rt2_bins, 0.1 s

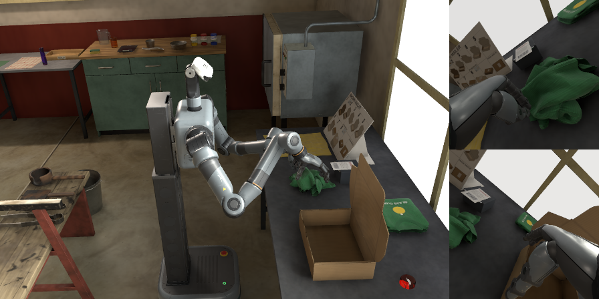R 553 -248 213, 0 0 -100, 100 0 0, 96, tips 17 -13 122, 29 106 124, 6 107 125, -18 107 121. L 541 81 63, 0 0 -100, -97 -25 0, 0, tips 16 -42 123, 24 -52 125, 6 -51 125, -13 -50 121. Base. Camera 191 -1769 1210, -1 88 -48, 100 -2 -4

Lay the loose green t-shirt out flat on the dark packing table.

0 128 128 128 128 128 128 0 128 128 128 128 128 128 128 128 128 128 128 128 128 128 128 128 128 128 255 128 126 127 128 129 128 128 128 128 128 128 128 128 128 128
